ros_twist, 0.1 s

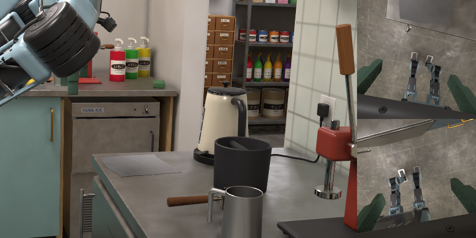R 324 -170 288, 0 0 -100, 0 -100 0, 110. L 400 163 277, 0 0 -100, 0 -100 0, 110. Camera 143 -1452 486, 32 93 -20, 95 -31 5

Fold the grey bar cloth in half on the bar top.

right_twist: {linear: {x: -0.001, y: 0.000, z: 0.000}, angular: {x: 0.00, y: 0.00, z: 0.00}}
right_gripper: {position: 0.110}
left_twist: {linear: {x: 0.000, y: -0.001, z: 0.001}, angular: {x: 0.00, y: 0.00, z: 0.00}}
left_gripper: {position: 0.100}
